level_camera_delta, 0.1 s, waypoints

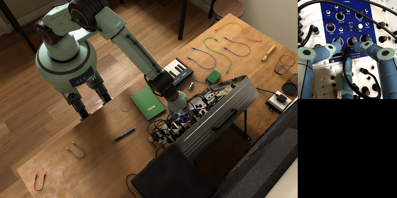R 144 919 450, 46 88 -11, 86 -42 29, 24, tips 0 -20 147, 17 10 147, -18 10 147. Base. Camera 1099, -2 87 50, 100 3 0

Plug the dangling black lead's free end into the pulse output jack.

R500500500500500500490t500504500i495497500m505497500 B500500500
